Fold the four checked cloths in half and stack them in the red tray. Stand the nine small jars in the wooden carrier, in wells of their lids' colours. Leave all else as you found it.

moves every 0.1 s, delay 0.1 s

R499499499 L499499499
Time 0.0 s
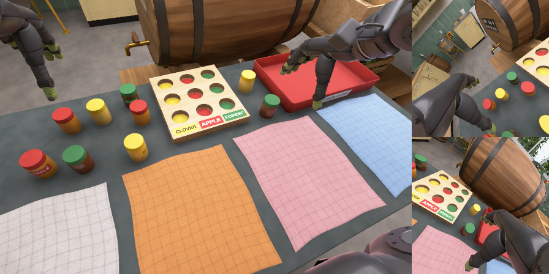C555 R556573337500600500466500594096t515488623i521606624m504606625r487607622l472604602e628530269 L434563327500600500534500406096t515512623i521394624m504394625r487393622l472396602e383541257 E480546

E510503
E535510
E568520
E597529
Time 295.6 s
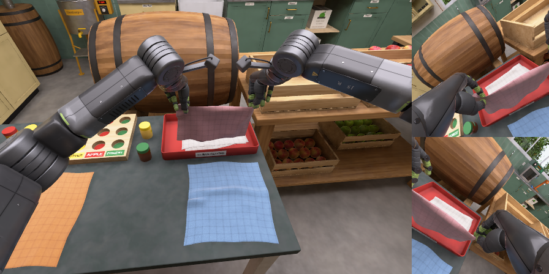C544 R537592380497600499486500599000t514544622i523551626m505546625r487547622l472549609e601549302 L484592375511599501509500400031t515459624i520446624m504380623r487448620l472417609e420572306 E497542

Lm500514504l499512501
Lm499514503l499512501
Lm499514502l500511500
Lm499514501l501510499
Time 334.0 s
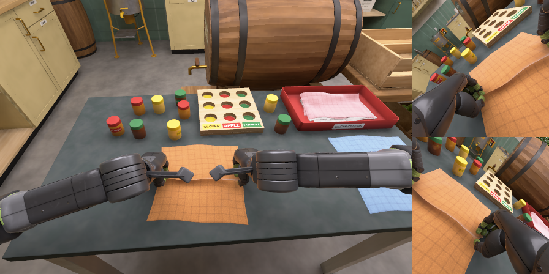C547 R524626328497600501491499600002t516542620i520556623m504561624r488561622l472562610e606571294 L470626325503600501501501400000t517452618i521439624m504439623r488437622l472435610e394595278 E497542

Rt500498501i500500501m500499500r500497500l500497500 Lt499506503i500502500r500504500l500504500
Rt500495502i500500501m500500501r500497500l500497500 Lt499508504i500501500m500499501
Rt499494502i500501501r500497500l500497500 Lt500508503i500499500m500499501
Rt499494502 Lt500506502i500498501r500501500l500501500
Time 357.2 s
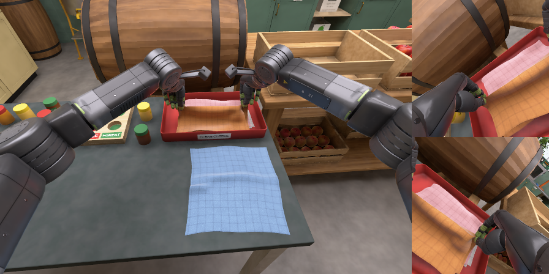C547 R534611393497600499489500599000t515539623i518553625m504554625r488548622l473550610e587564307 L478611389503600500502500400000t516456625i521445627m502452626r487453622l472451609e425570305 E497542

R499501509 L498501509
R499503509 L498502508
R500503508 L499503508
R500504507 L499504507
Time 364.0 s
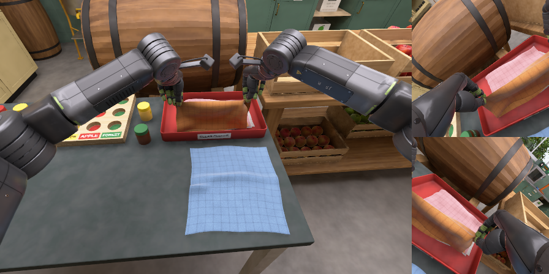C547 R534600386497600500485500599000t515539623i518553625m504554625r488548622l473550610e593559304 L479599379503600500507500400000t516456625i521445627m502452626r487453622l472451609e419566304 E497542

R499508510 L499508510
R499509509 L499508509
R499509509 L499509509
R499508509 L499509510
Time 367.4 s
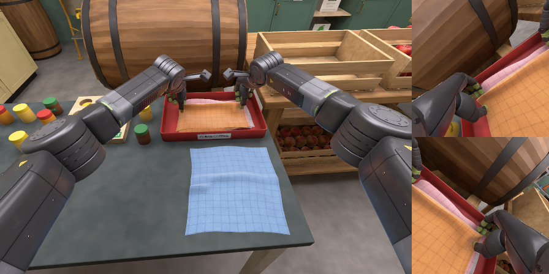C547 R533620406498600499486500599024t515527625i521566625m504566625r487566622l472568610e572567311 L478620400502600500506500400025t515473624i521433625m504434625r488434622l472433609e439571306 E497542

hold
L500498498
L500497498
R499497498
R499496498 L499496499
R500494499 L499495499
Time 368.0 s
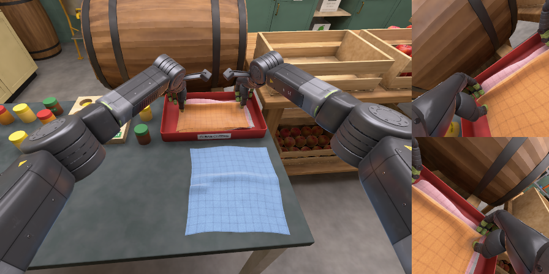C547 R533620406498600499486500599023t515528624i521566625m504566625r487566622l472568610e573567311 L478620400503600500506500400023t515472624i521434625m504434625r488434622l472432609e439570306 E497542

R500492499 L500493499
R500490499 L500491498
R500488498 L500488498
R500486497 L499486497
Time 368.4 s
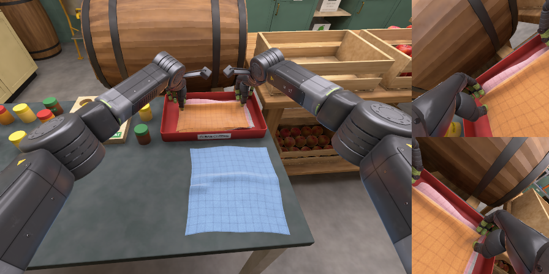C547 R533617406498600499486500599023t515528624i521566625m504566625r487566622l472568610e573565311 L478617400503600500506500400023t515472624i521435625m504434625r488434622l472432609e438569307 E497542

R499485496 L499485496
R499484495 L499484495
R499484493 L499484494
R499485492 L499485492
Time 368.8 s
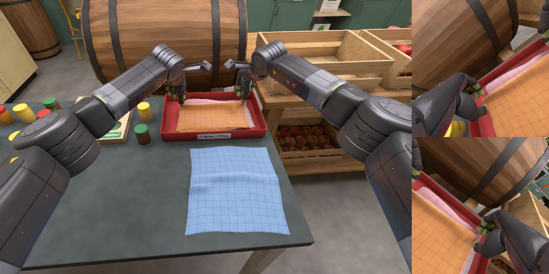C547 R533611405498600499486500599023t515528624i521566625m504566625r487566622l472568610e575562311 L478611399503600500506500400023t515472624i521435625m504434625r488434622l472432609e436567307 E497542

R500489492 L500488491
R500493494 L499493494
hold
hold
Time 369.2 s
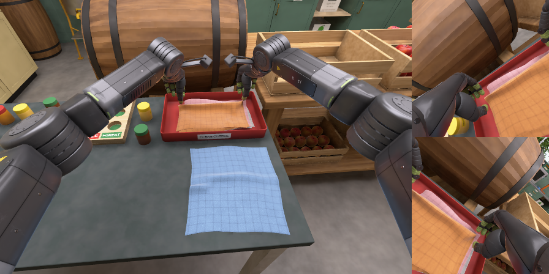C547 R533608403498600500486500599023t515528624i521566625m504566625r487566622l472568610e578561310 L478608397503600500506500400023t515472624i521435625m504434625r488434622l472432609e434567307 E497542

hold
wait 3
R499498498
hold
hold
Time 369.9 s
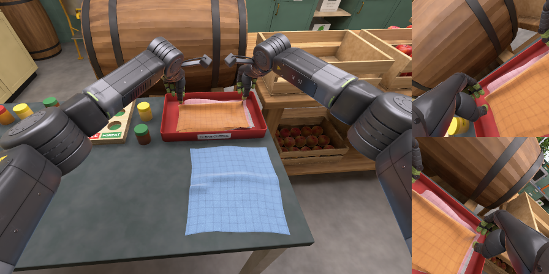C547 R533608402498600499486500599023t515528624i521566625m504566625r487566622l472568610e578561310 L478608397503600500506500400023t515472624i521435625m504434625r488434622l472432609e434566307 E497542

R500498499
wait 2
R501495490t500495500i500506500m500505500r500506500l500506500 L502495491t500506500i500494500m500494500r500494500l500494500e494497500
R504491481t500491500i500509500m500509500r500510500l500510500 L505491482500501500500t500509500i500490500m500491500r500491500l500490500
R508488469500501500500i500508500 L507487471
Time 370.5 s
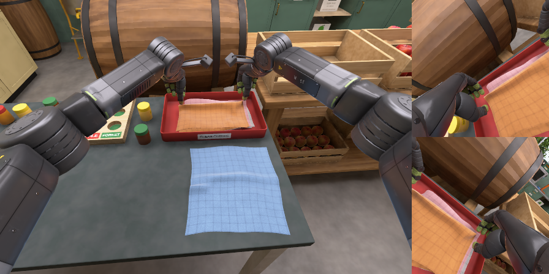C547 R534606400498600499486500599028t515525625i521569625m504569625r487569622l472571610e579561309 L479607395503600500506500400029t515475624i521431625m504431625r488430622l472429609e433566306 E497542

R509488460500502501500 L509487463500502500500
R510491455500502500500 L509490459i500499500
R509495454500502500500 L510494457500502500500
R509498454 L510497457e483504494
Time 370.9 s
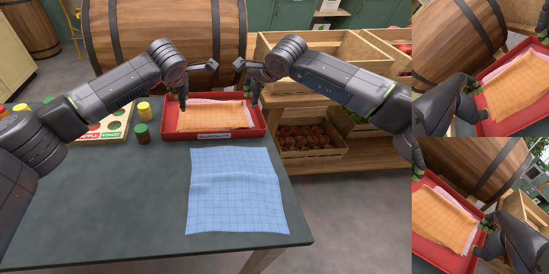C547 R538602383497600501489499599041t514519624i521575625m504575625r487576622l472578610e598560302 L483602379502600501503501400041t515481624i521425625m504425625r488425622l472422609e421568304 E497542

R509500454499501500500 L510499457499502500500e485504494
R509500454498501500500 L510499457e488503495
R509500453499502500500 L510500455499502500500e490505496
R508500453 L509501456e492505496
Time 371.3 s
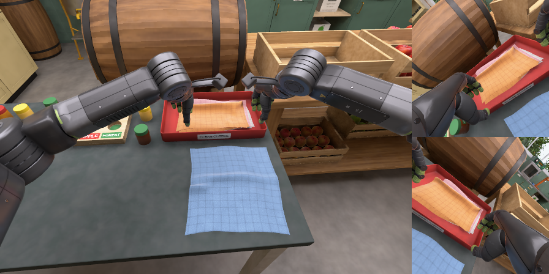C547 R541603367497600500490499599041t514519624i521575625m504575625r487576622l472578610e607560295 L487602364502600501501501400042t515481624i521425625m504425625r488425622l472422609e417569303 E497542

R508501453499501500500 L509503456499502500500e494506496
R507504454499501500500 L508505456e495507496
R506507455499501500500 L506507457e496509497
R505511455499501500500 L505510458500501500500e497510497
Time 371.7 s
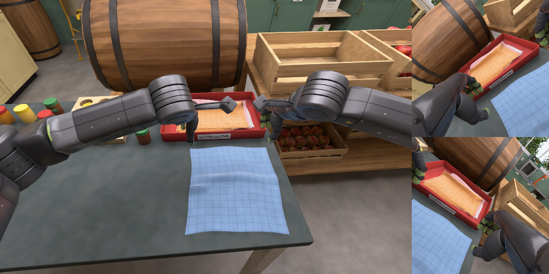C547 R545604347497600501492499600041t514519624i521575625m504575625r487576622l472578610e618560284 L491605345502600501499501400042t515481624i521425625m504425625r488425622l472422609e413572301 E497542

R504512456500501500500 L505512459
R503512460500501500500 L504512462500501500500
R502511465 L503511467
R501510471 L502509473500501500500
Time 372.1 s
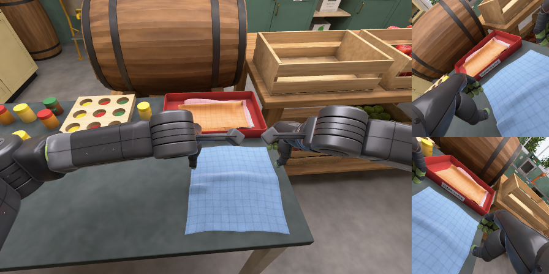C547 R546609332497600501494498600041t514519624i521575625m504575625r487576622l472578610e623561278 L493609331503600502498502400042t515481624i521425625m504425625r488425622l472422609e413576300 E497542

R501508476500501500500 L502508477
R501506482 L501506482
R500503486 L500504487
R500501492 L500501493
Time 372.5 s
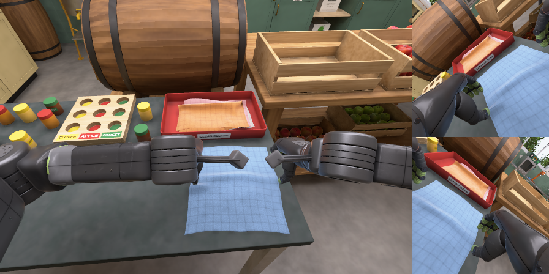C547 R547612323497600502495498600041t514519624i521575625m504575625r487576622l472578610e625563273 L493612323503600502497502400042t515481624i521425625m504425625r488425622l472422609e413580299 E497542

hold
L499499499500501500500
hold
hold
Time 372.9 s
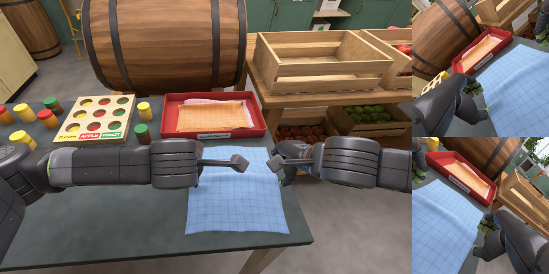C547 R547613322497600501495498600041t514519624i521575625m504575625r487576622l472578610e626563272 L494612322503600502497502400042t515481624i521425625m504425625r488425622l472422609e414580299 E497542

hold
hold
L498499499
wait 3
R498501499t501503500m500499500r500497500l500497500 L498502498t500495500i500505500m500505500r500506500l500506500
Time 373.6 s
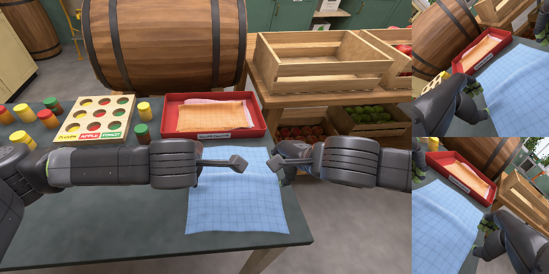C547 R547612323497600501495499600041t514519624i521575625m504575625r487576622l472578610e626563273 L493612322502600501497502400042t515481624i521425625m504425625r488425622l472422609e413580299 E497542

R498504499t501508499i500497500m500498500 L497505498i500510500m500510500
R498508498t500502500i500498500l500500499 L497508497t500495500i500505500m500505500r500506500l500505500e497501498
R498510498t500505500i500498500l500499500 L496509497499500500500t500496500i500505500m500505500r500505500l500505500
R497512498t500497500m500499500 L496510497t500496500
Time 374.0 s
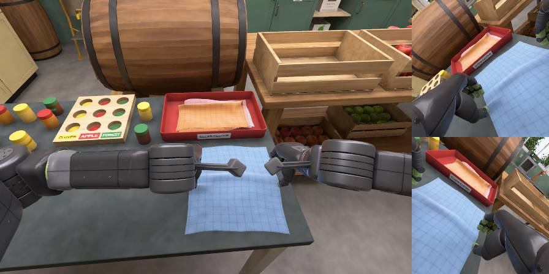C547 R547616322497600501494499600034t515523624i521573625m504573625r487573622l472576609e625564273 L492616321502600501497501400029t515476624i521432625m504432625r488432622l472429609e412581298 E497542

R498512498t500498500 L497511497t500496500
R498511498501500499500 L498512497i500502500
R499511498 L498512498t501489497i500506498m500503499
R499510499 L498510499t500498500i500501500m500501500
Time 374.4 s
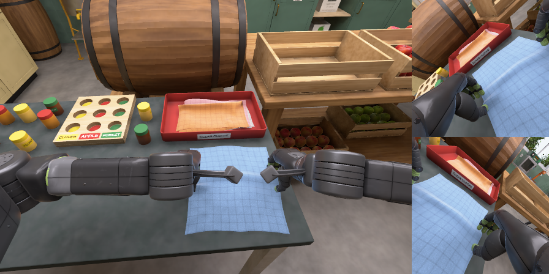C547 R546621322498600502494498600035t515522624i521572625m504573625r487573622l472575610e625567273 L492621321502600500496501400020t515470624i521436625m504435625r488434622l472432609e411583297 E497542

R499508499 L499508499t500501500i500498500m499500500
R498506499 L499506499i500497501
R499504499 L499504499m500499500
R499502500 L499502499
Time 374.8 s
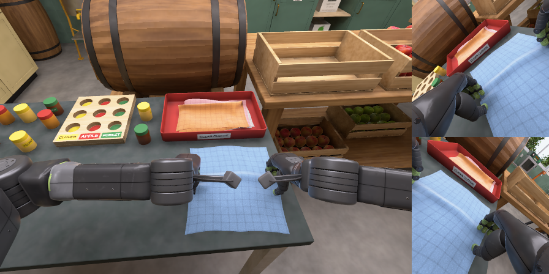C547 R546624322497600502494498600036t515522624i521572625m504573625r487573622l472575610e625568273 L492624321502600500497500400021t515471624i521435625m504435625r488434622l472432609e411585296 E497542

R500502499 L499502499
R499502499
L499502500
R499501499
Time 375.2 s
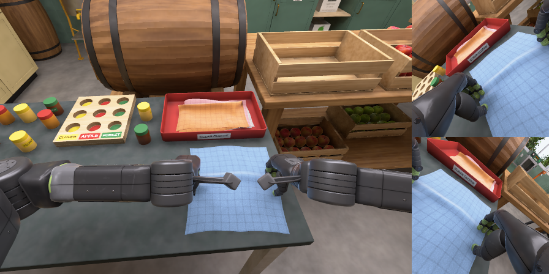C547 R546625322497600502494498600036t515522624i521572625m504573625r487573622l472575610e624569273 L492625321502600500497501400021t515471624i521435625m504435625r488434622l472432609e410585296 E497542

R499501499 L500502499
hold
hold
hold
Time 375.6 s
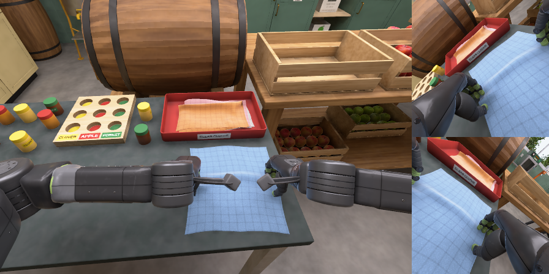C547 R546626322497600502494498600036t515521624i521572625m504573625r487573622l472575610e624569273 L492625321502600500497501400021t515471624i521435625m504435625r488434622l472432609e411586295 E497542

hold
hold
R500500500t500499500
hold
hold
R499500499
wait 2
Rt500505500i500495500m500494500r500494500l500495500 Lt500497500i500505500m500504500r500506500l500505500
Rt500511500i500490500m500489500r500489500l500490500
Rt500506499i500498499m500498499r500495500l500495500 Li500505500m500504500r500506499l500505500
Rt502521495i500492498m500496498r500496500l501495500 L499500500t500497500i500505500m500505500r500506499l500505500
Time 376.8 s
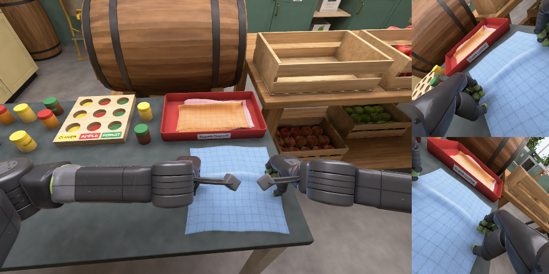C547 R546626322497600502494498600030t515523625i521568625m504568626r487568622l472570610e624569273 L492625321502600500497501400016t515469624i521439625m504438625r488438622l472435609e411586295 E497542

Rt503531489i500486496m500493497r500496500l501496500 Li500505500r500506500l500505500
Rt503530489i499484496m500491498 Lt500497501i500506500m500505500l501505500
Rt502517492m500493498 L499499499t500497500i500506499m500505500r500505500l501505500
Rt502514494i499488496m500495499r500497500l500497500 Lt500496500i500507499m500505500r500505500l500505500
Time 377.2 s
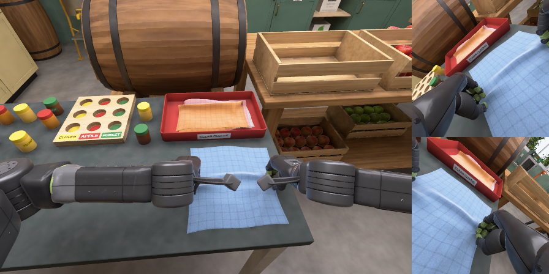C547 R546626322498600502494498600000t517546619i521560624m504560623r487562622l473564610e624569273 L492626321502600500497501400009t515467624i521443626m504443625r488445622l472441609e410586295 E497542

Rt502513494r500497500l500496500 Lt500494500i500507499m500505500r500505500l500505500
Rt502511495i500488496r500497500 Lt500494500i500507499m500505500r500505500l500505500
Rt501508497i500489497m500497500r500497500l500497500 Li500503499m500505500l500505500
Rt500504499i500492498m500498500 Li499505498m500501499
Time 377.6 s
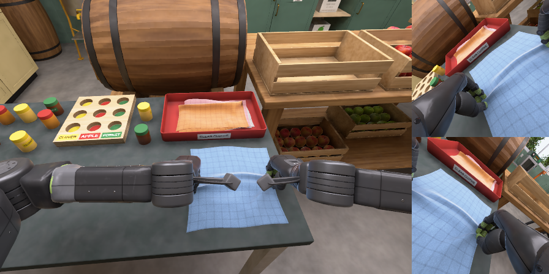C547 R546626322497600502494498600000t516546619i521560624m504558623r487558622l473560610e624569273 L492625321502600501497501400003t516466626i522446627m504450626r488452622l472448609e410586296 E497542

Rt500500501i500494499r500498500 Lt501481494i499512496m500504498
Rt500498501i500495499m500499500r500498500l500498500 Lt502469487i498517493m500506496
Rt499496502i500497499 Lt504462482i497521491m501509496
Rt499494503i500498500m500500501
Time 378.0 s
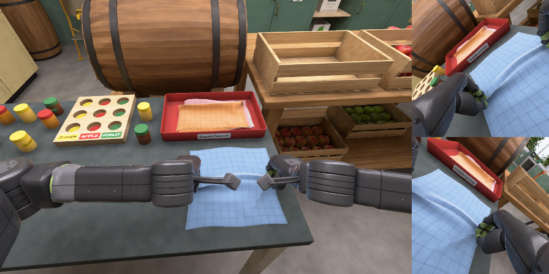C547 R546626322497600502494498600000t516545621i521559625m504557624r487555622l473557610e624569273 L492625321502600501497501400000t516463625i523449626m504451625r488453622l472451609e411586296 E497542

Rt499494502i500499500m500501501
Rr500499500
Rt500498501r500498500l500499500
Rt500498501
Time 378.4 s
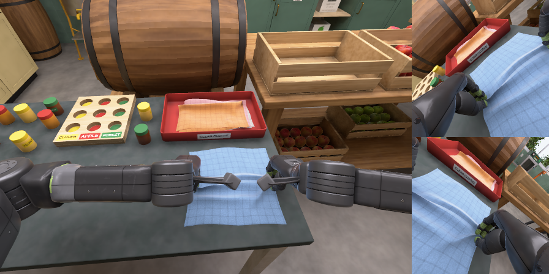C547 R546626322498600502494498600004t515539623i521557625m504558625r487554622l473556610e624569273 L492625321503600501497501400000t516463625i523449626m505452625r488453622l472451609e410586296 E497542

Rt500498501
Ri500501501
hold
hold
Rm500500501l500499500
hold
hold
Rr500499500
Ri500499500
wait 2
Rt500506498i500496498m500498499l500499500
Rt502516494i499491496m500495498
Rt503526488i499486494m501492496
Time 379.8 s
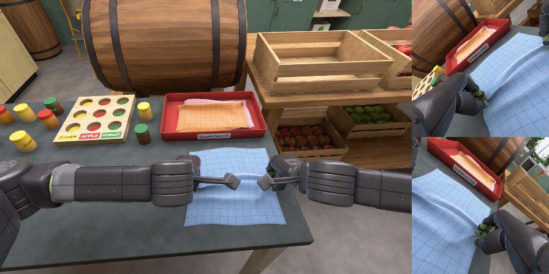C547 R546626322498600502494498600003t515538623i521556625m504557625r487552622l472554610e624569273 L492625321503600501497501400000t516463625i523449626m505452625r488453622l472451609e410586296 E497542

Rt503527487i499486494m501492497
hold
Ri499485494
Rm500492496r500499500
Rt503527486i498484493l500499500
Rm500491496
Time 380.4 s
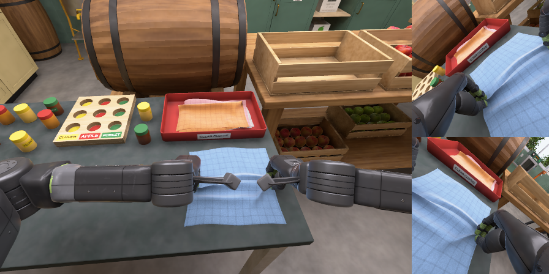C547 R546626322498600502494498600000t516542623i522555625m504556625r487551622l472554610e624569273 L492625321503600501497501400000t516463625i523449626m505452625r488453622l472451609e410586296 E497542

hold
Rr500499500
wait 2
R500498500 L499501499
R500497500 L499499499
R500494500 L499497499
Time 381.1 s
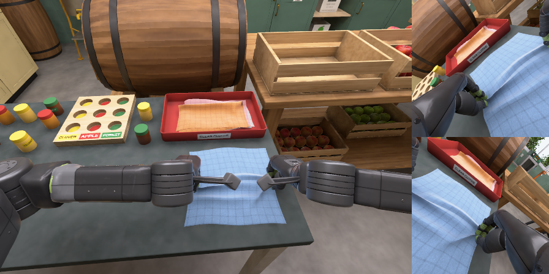C547 R546626322497600502494498600000t515542623i520556625m504555625r487550622l472553610e624569273 L492625321503600501497501400000t516463625i523449626m505452625r488453622l472451609e410586296 E497542

R499492499 L499494498
R499490499 L499491499
R500490499 L499489499
R500489500 L498489499
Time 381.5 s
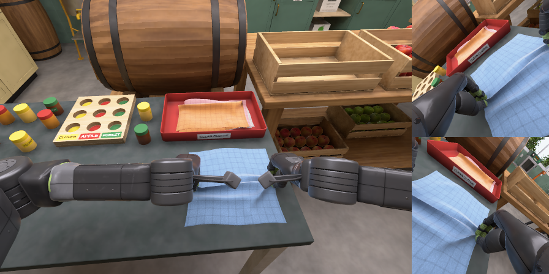C547 R546623322497600502494498600000t515543623i520556625m504555625r487550622l472553610e625568273 L492623321502600500497501400000t516463625i523449626m505452625r488453622l472451609e411584296 E497542

R500488499 L498489499
R500488499 L498489500e500491503
R500489499 L499489500
R500490500500500500500 L499490499
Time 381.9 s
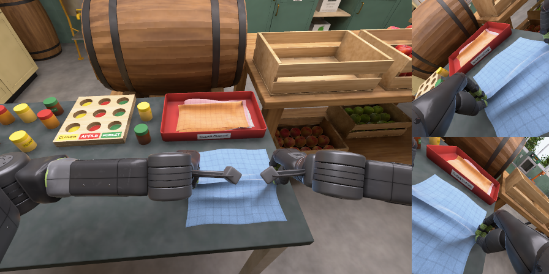C547 R547619322497600502494498600000t515543623i520556625m504555625r487550622l472553610e625566273 L491619321502600501497501400000t516463625i523449626m505452625r488453622l472451609e411582297 E497542

R500492499 L499491499
R500493499 L499493499
R500495499 L498495499
hold
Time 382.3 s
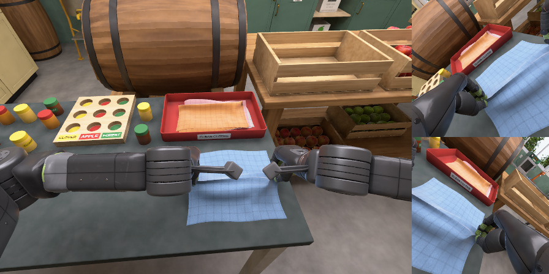C547 R547616322497600502494498600000t515543623i520556625m504555625r487550622l472553610e625565273 L491616321502600500497501400000t516463625i523449626m505452625r488453622l472451609e411581298 E497542

hold
L499499499
hold
hold
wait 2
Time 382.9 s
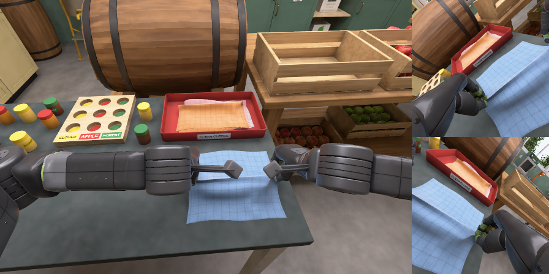C547 R547616322497600502494498600000t515543623i520556625m504555625r487550622l472553610e625565273 L491615321502600500497501400000t516463625i523449626m505452625r488453622l472451609e411580298 E497542

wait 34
R499495499 L499496499
R499492500 L499493500
R499488500 L499489500
R500485500 L498486500
R500481499 L498481499
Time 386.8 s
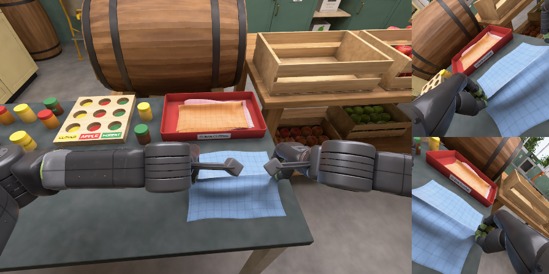C547 R547613322497600502494498600000t515543623i520556625m504555625r487550622l472553610e625564273 L491613321502600500497500400000t516463625i523449626m505452625r488453622l472451609e411580298 E497542

R499478500 L499478500
R499476500 L499477500e501479506
R499475501 L498477501500499500500e498471507
R499476502 L497477502e497467506
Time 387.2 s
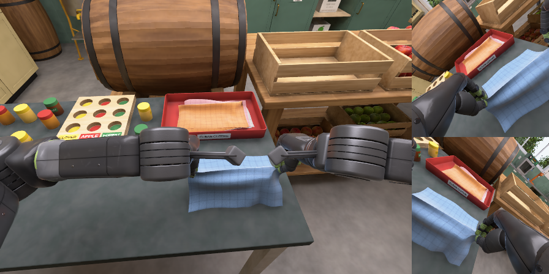C547 R547605323497600502495498600000t515543623i520556625m504555625r487550622l472553610e625561274 L491605321502600500497501400000t516463625i523449626m505452625r488453622l472451609e412575300 E497542

R498477502499499500500e498488504 L497478502e497469504
R498476504 L497477503e498475502
R497476504 L497477504e499481501
R497476505 L497478505e498479501
